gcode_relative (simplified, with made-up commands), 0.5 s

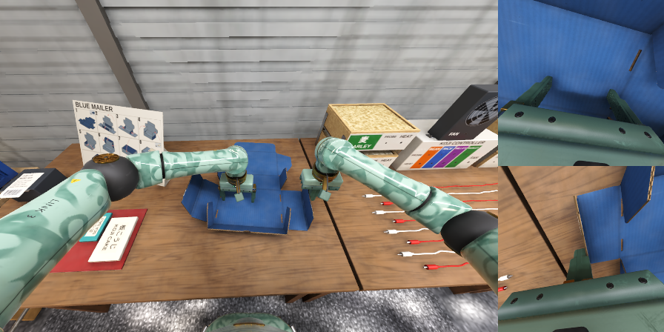R 478 -220 73, 2 -1 -100, 6 100 -1, 0. L 509 43 15, 0 0 -100, 7 100 0, 103. Base. Head 0 46. Camera 148 1 567, 70 0 -72, 0 -100 0

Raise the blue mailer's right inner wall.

T1 G91 G1 X-3.1 Y-54.5 Z-41.8
T2 G91 G1 X0.0 Y0.0 Z0.0 A0.0 B0.0 C0.0 S104.0
